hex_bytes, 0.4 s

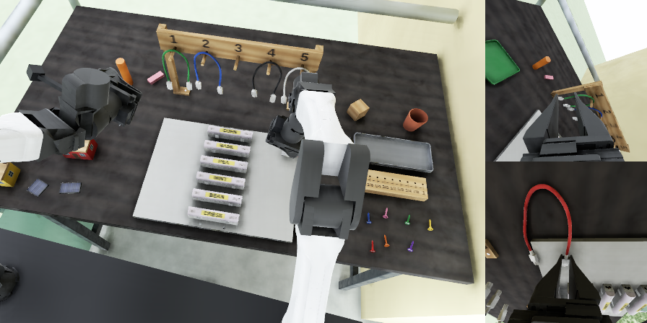R 160 753 408, -21 97 9, -29 3 -96, 14. L -285 569 499, 14 47 87, 46 -81 36, 30. Camera 781, 3 89 45, 100 -3 0

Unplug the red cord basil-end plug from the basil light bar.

82D8287F37E485E803F338027FF8008008018009A7
